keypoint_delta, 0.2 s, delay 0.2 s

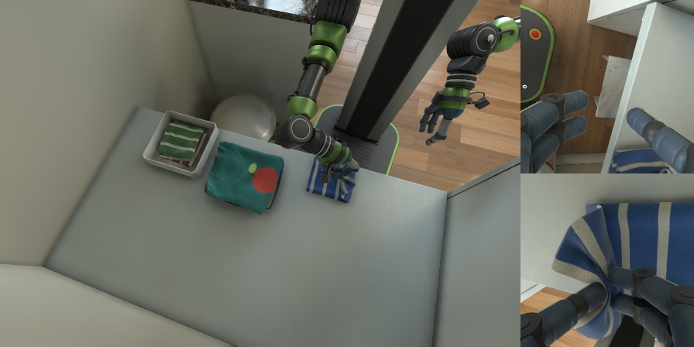R 205 765 305, 40 91 -10, -88 42 23, 0, tips 0 -8 142, 12 9 144, -12 8 144. L 440 697 390, -6 96 -27, -18 -28 -94, 32, tips 0 25 146, 12 -24 147, -12 -24 147. Base. Camera 831, -5 93 37, 100 5 0

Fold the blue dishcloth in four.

R466522507520488497521491496t500520489i500484493m500484492 L500500500t500500500i500501500m500500500 B500500500
